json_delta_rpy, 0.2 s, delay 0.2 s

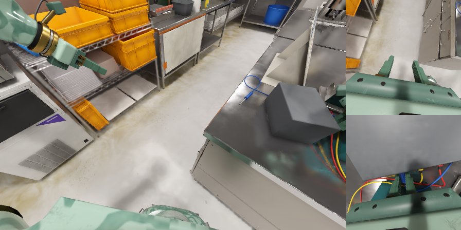R 495 -496 58, 0 2 -100, 99 -13 0, 13. L 513 326 196, 52 -30 -80, -50 -87 0, 50. Base. Camera 178 12 427, 61 10 -79, 16 -99 0

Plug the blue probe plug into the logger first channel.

{"right": {"position": {"x": 0.0, "y": 0.0, "z": -2.2}, "grip": 0.00}}
